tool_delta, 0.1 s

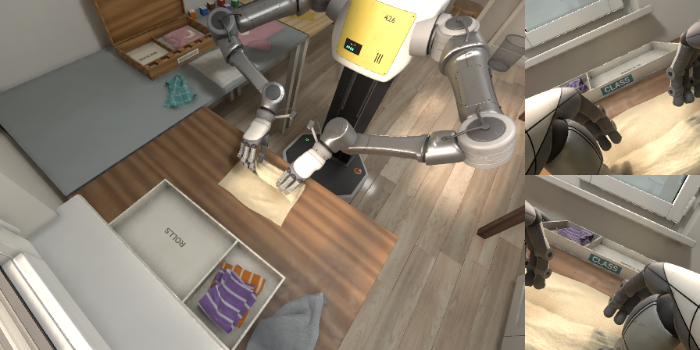R 24 728 542, 3 94 -35, -62 -26 -74, 37, tips 14 24 134, 25 78 136, 7 78 135, -12 78 132. L 122 730 468, -32 95 -1, 62 22 75, 35, tips 14 -25 134, 25 -76 135, 7 -76 135, -11 -77 131. Base. Camera 774, 5 83 56, 100 -6 0

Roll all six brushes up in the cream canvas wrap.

R501499499486500497499t500500500i500500500m500499500r500500500 L500501500513500503499t500500501i500500500m500501500r500502500 B500500500
